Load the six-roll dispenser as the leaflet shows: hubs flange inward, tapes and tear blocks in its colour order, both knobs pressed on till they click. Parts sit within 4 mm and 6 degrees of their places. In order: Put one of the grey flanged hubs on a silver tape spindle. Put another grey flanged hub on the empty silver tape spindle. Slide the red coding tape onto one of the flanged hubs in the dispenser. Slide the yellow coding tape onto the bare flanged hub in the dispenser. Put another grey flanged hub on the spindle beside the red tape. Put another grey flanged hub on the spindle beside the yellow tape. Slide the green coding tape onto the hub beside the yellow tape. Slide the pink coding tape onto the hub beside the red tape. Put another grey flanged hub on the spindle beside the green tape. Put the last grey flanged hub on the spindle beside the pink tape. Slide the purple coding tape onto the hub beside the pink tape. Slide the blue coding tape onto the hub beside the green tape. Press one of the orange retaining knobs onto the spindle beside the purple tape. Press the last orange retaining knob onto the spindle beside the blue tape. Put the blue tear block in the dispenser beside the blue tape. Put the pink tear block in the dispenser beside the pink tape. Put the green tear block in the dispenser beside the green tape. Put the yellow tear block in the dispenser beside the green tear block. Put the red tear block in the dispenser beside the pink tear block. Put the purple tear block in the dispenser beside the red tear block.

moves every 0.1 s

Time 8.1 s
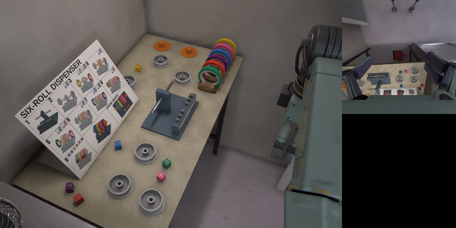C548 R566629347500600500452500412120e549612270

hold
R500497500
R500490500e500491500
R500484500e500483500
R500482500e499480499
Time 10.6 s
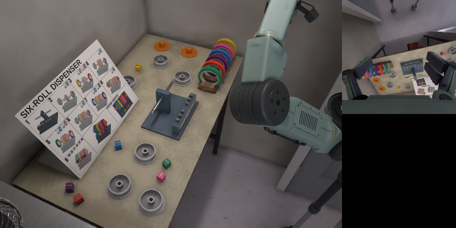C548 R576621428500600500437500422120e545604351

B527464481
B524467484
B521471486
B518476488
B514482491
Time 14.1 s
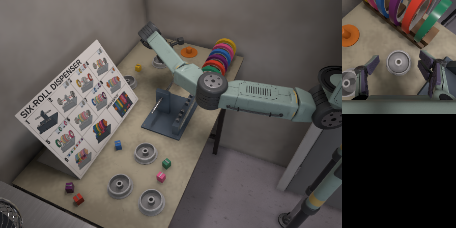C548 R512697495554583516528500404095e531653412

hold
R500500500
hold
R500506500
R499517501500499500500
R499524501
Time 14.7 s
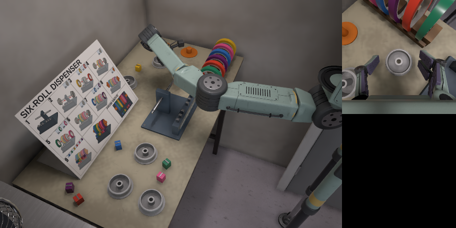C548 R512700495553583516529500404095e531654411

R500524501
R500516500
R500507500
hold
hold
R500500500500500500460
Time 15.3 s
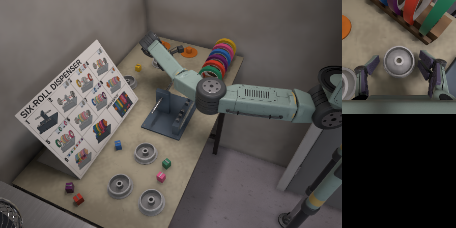C548 R512707496553583516529500404095e531658411

R500500500500500500460
R500500500500500500460
R500500500500500500460
R500500500500500500460
R500500500500500500460
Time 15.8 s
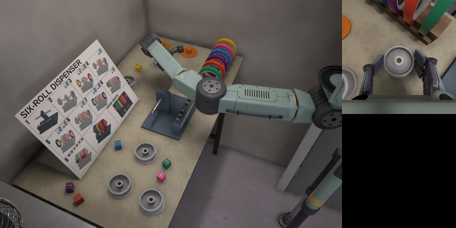C548 R512707496553583516529500404075e531658411

R500500500500500500490
R500500500500500500490
R500494500500500500490
R500483499499500501500
R500479498498499503500
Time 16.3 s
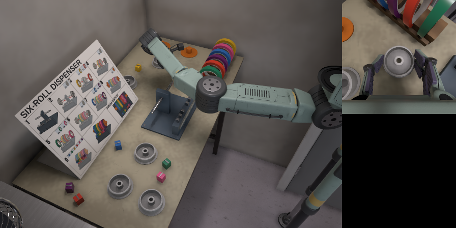C548 R512703495553584516529500404074e531656411

R499484497496497505500
R498492496493496508500
R498497495490494511500
R498497494489493513500e501476498
R498496493488493513500
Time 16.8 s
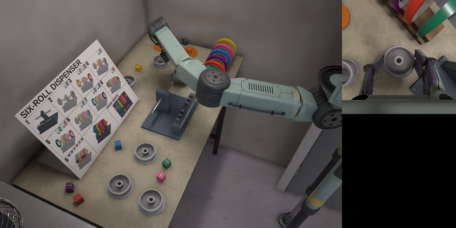C548 R511699493535593506539491408074e531647409

R497496493488493513500
R498496494488493513500
R498496494489493513500
R498496494488492514500
R498496494488492513500
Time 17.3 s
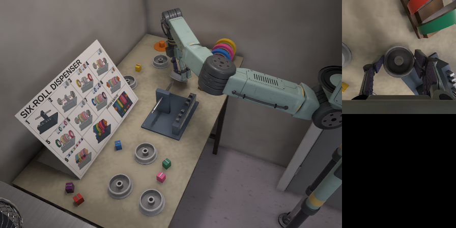C548 R510697489512599489555484418074e534636411

R498496494489493513500
R497496494489493513500
R498496494488493514500
R498495494488493513500
R498495494488493513500
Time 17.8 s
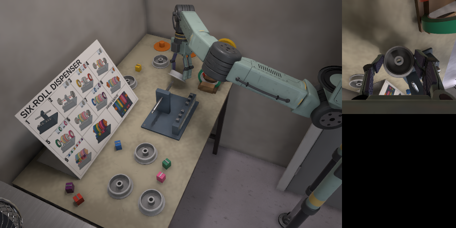C548 R509695486492595469569483429074e537628418

R498496494488493513500
R499496494488493514500
R499496494488493514500
R499495494488492514500
R498495494488492513500
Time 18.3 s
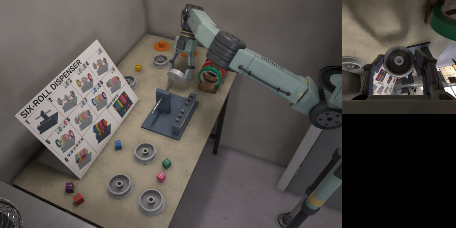C548 R508693483476581447581488443074e541625427

R498495494488493513500
R498495494489493513500
R498495494489493514500
R499495494489493512500
R499496495490494511500e510501519
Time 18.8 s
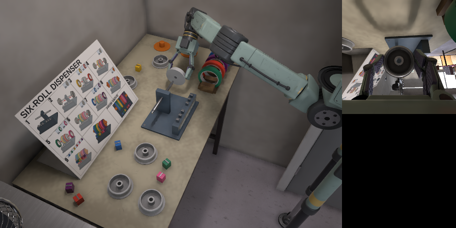C548 R507691480468564430589496455074e545627438

R497498492493496508500e508496511
R495499487496498504500
R495501486
R497501492
R499500498500500500500
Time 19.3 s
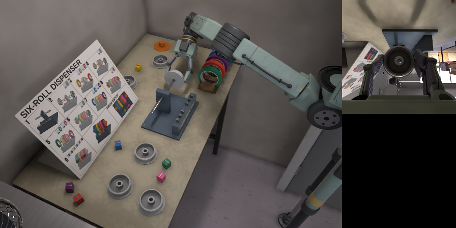C548 R505690475466556425591500459074e546625438

hold
hold
hold
R498500496
R496500492
R495500490
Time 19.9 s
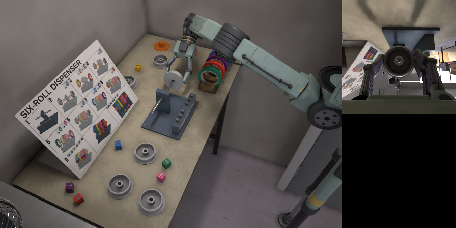C548 R504690473466556425591500459074e546625437

R496500491
R496500491
R496500491
R497500494
R499500498
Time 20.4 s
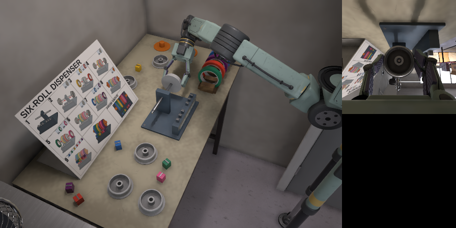C548 R502690469466556425591500459074e545623433

hold
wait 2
R496500490
R491500480
R488500474
R489500475
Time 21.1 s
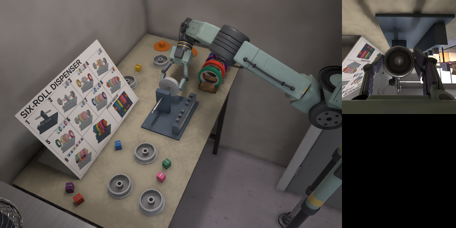C548 R499690462466556425591500459074e543621428

R490500479
R492500483
R494500487
R496500491500500501516
hold
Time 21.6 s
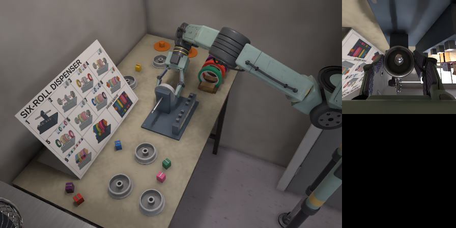C548 R495691453466556425591500459075e542619421

R499500499500500500500
R500500500
hold
hold
hold
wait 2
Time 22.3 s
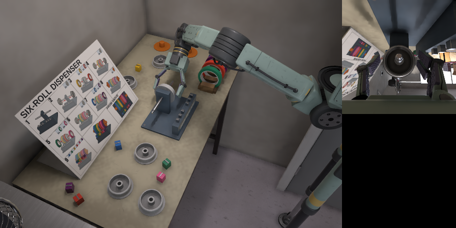C548 R495690453466556425591500459090e542619421

R505492510
R509484518501499500500
R509481513505498500500
R505483500509496501500
R502483489513494501500e499487470
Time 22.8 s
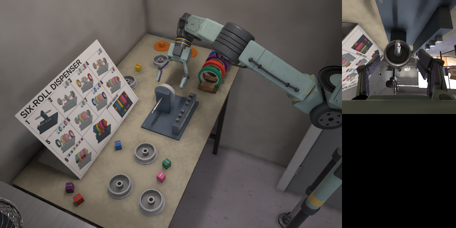C548 R498683457468562429593505463090e544615421

R501482484516492501500e498487459
R499483480518491501500e500486455
R497486478518491501500e500490452
R495492477517492500500e496502449
R493497476517492500500e493514447
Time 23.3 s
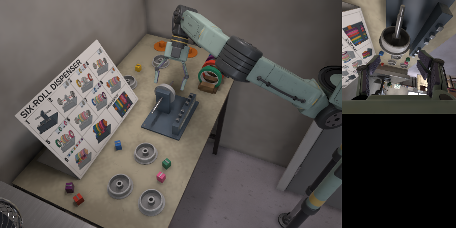C548 R497676446476582448597516480090e543610397

R490501474517491501500e495518446
R489503473517491501500e501515449
R488504473517492501500e502520449
R489505474518492501505e504523450
R488505473518492501500
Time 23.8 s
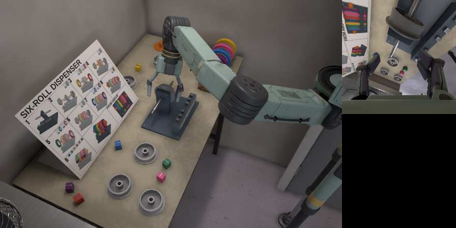C548 R491678432480594474598521501094e543620369

R489504474517492501500
R489504474517492501500
R488504474518492501500
R488504473518492501500
R489505473517492501500
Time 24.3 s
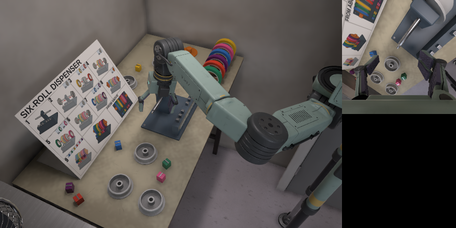C548 R485680418480598502596519523095e551630347

R489506474517492501500
R488508473518492501500
R489510472518492501500
R489513472518492501500
R490515474517492501500
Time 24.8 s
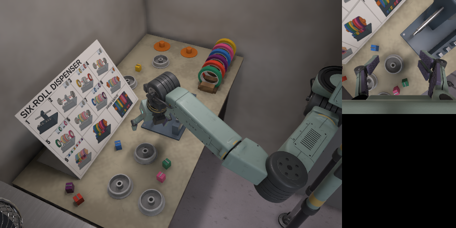C548 R480684405477593528591511540095e562645330

R490517473517492501500
R491515475516493501500
R493515479513494501500
R495519487508496500500
R498522494504498500500
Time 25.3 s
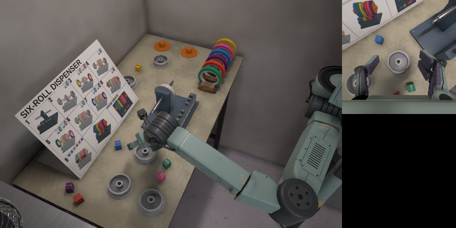C548 R476693393471584547586500551095e571661322

R499515498
hold
hold
hold
R500512501
R500523502500499500500
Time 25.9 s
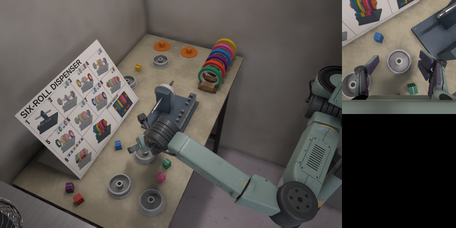C548 R476698393471583547585500552095e572665322

R499526502
R499521500
R500512499
hold
hold
